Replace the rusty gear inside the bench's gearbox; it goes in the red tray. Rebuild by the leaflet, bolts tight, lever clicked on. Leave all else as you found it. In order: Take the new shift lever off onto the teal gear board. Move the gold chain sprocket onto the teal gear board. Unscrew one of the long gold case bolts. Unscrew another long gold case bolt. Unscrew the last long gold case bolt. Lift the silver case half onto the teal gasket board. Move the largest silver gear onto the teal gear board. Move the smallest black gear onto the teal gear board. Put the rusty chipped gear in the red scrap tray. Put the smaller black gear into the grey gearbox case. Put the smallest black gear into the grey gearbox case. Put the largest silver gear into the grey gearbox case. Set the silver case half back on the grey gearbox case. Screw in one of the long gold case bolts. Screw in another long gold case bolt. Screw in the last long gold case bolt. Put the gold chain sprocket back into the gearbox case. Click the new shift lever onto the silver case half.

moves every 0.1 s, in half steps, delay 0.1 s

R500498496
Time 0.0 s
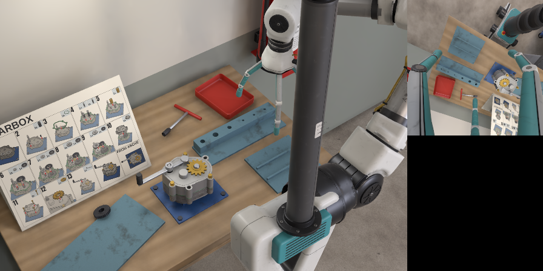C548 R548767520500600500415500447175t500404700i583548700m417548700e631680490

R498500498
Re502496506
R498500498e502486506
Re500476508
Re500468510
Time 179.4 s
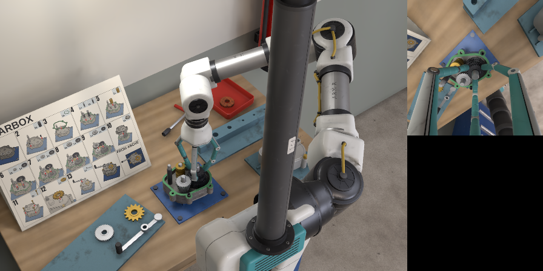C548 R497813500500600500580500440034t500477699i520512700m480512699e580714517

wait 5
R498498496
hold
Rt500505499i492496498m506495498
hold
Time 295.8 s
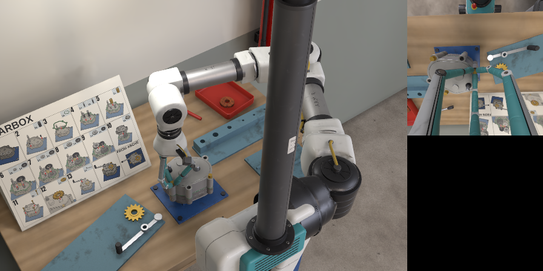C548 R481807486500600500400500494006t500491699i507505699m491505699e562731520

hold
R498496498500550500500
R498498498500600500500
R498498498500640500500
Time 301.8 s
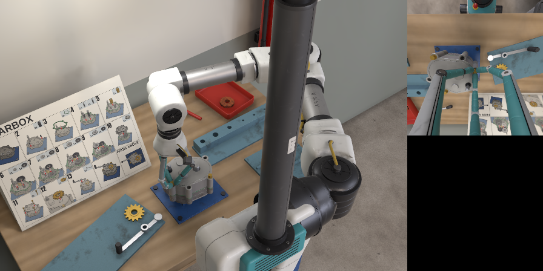C548 R481807486500600500400500492006t500491700i508505699m492505700e562731520

R498498496500550500500
R498498496500598500500
R498498496500636500500e504496500
R498498496500656500500
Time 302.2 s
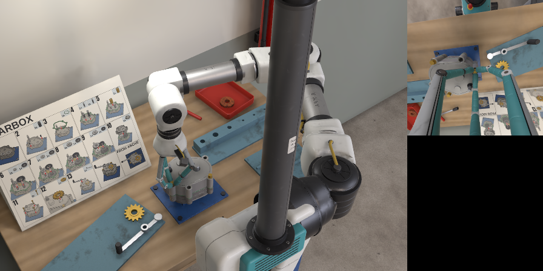C548 R481807486500600500401500512005t500491700i508503699m493505699e562732520

R498498496500664500500i492496497m508493497
R498496496500666500500
R498496496500666500500i492498497
R498498496502666500500i492497497m508492496e504498500
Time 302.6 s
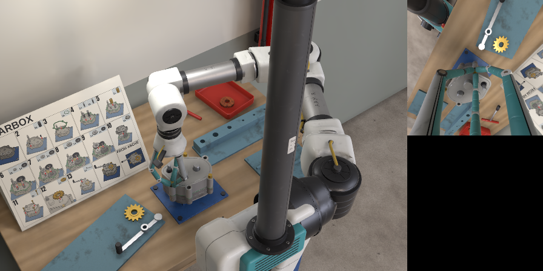C548 R481807486500600500444500583005t500491700i508503699m493506700e562731520

R498498498502666500500m508491496
R498498498502668500500
R500498498500668500500
R500498498500668500500e506498500
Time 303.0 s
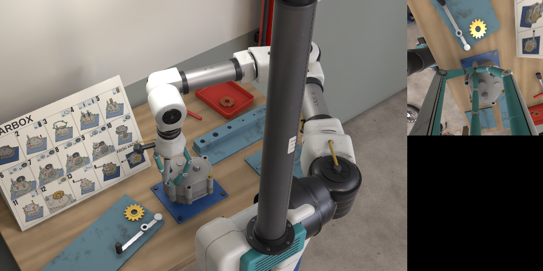C548 R480807486500600500529500596005t500491700i508504699m492506700e561731520

R500498496500666500500
R500498496500666500500
R500498496500666500500
R500498496500668500500e508498500
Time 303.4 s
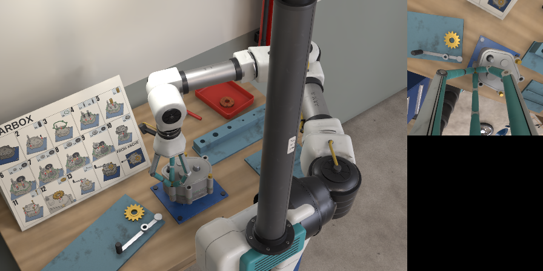C548 R480807486500600500593500537005t500492700i508504699m492505700e561730520

R500498496502668500500
R500498496502668500500
R500498496500666500500
R500498496500666500500i490497497e504498500
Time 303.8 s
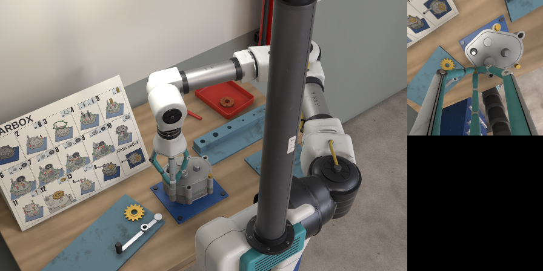C548 R480807486500600500587500451005t500491700i509504699m492505700e562730520

R498498496500666500500
R498498496500668500500
R498498496500668500500
R500498496500668500500
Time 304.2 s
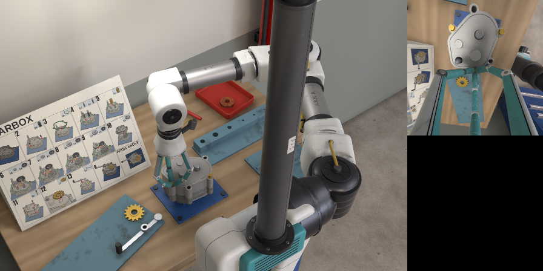C548 R480808486500600500516500401004t500492700i508504699m493504699e562730520

R498498496500666500500e504496500
R498498496500658500500
R498498496500616500500
R500498496500570500500
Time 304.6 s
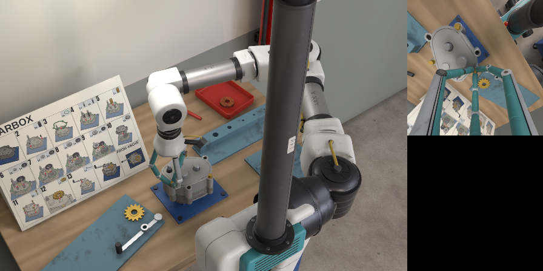C548 R480807486500600500434500425006t500491700i509503699m493505700e561729520

Ri489500497m507491496
hold
hold
Ri488501497m506489496
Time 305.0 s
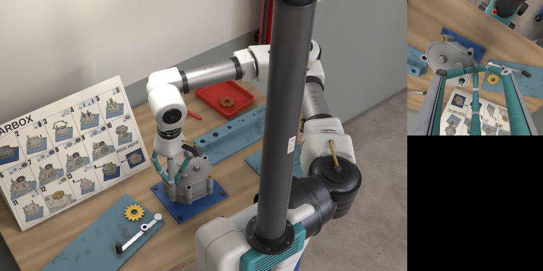C548 R481807486500600500414500449006t500491700i510502700m493506700e562729520

R498498496500494500500t500507498i491501498m505491497
R498498496500466500500t500502499i497500499m502497499
R498498496500430500500t500499500i501500500m500501500
R498498496500392500500t500499500i502501500m499501500
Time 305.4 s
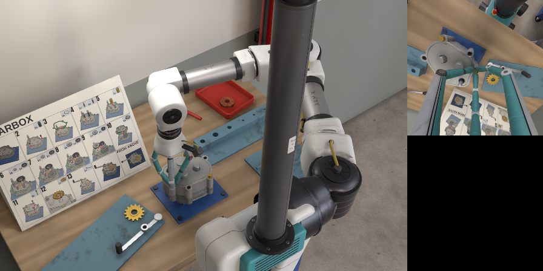C548 R481807486500600500416500446007t500490700i509503700m492506700e562729520

R498498496500366500500t500499500i502501500m498501500
R500498498500350500500t500498500i502501500m498501500e508500500
R500498498500344500500t500496500i503502500m497502500
R500498498500340500500
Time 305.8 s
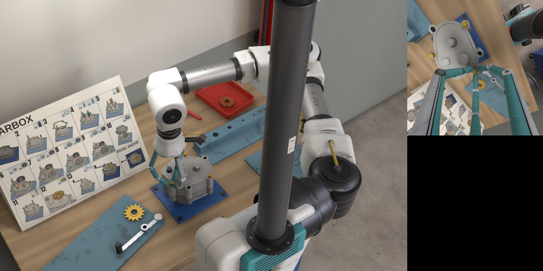C548 R480807485500600500465500406011t500488700i512503700m490507700e561730520

R500500498500346500500t500505499i495501500m503496500
R498500498502386500500t500507499i494500500
Ri494499500m505496500
Rt500505500i495497500m505497500
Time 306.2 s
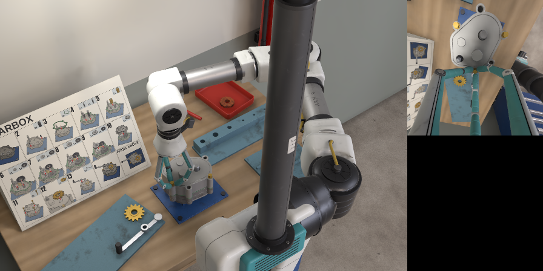C548 R481808486500600500543500410008t500490700i510505700m491505700e562730520

R500498496500490500500t500505500i495497499m502499499
Rt500503499m504497498
Rt500507497i490494496m511494496
Rt500511495i485491493m516491493
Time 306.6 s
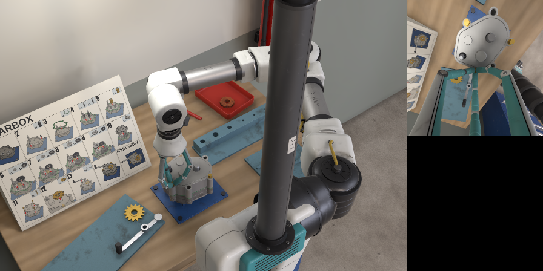C548 R480807486500600500554500416002t500493700i507504700m494504700e562730520

R498498498500504500500t500510496i487493494m513493494
R500498498500522500500m513493494
R500498498500544500500
R500498496500568500500e506492500
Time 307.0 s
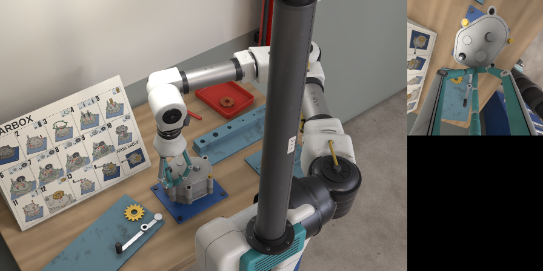C548 R480808486500600500550500413001t500493699i507504700m494504700e562731520

R500498496500586500500
R500498498502598500500
R500498496500602500500i485494494m512490494
R500498496500604500500t500511496i482495493m513488494
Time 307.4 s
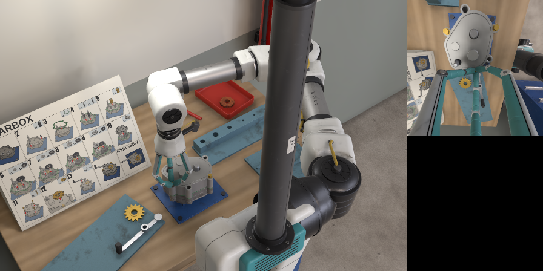C548 R480808486500600500507500400002t500493699i509502700m497506699e562730520

R502498496500606500500t500513495i479495492m513486493
R502500496500606500500t500514494i476496491m512484492
R504500496500604500500i475497491m511483493
R504500494500594500500i474498491m510481493
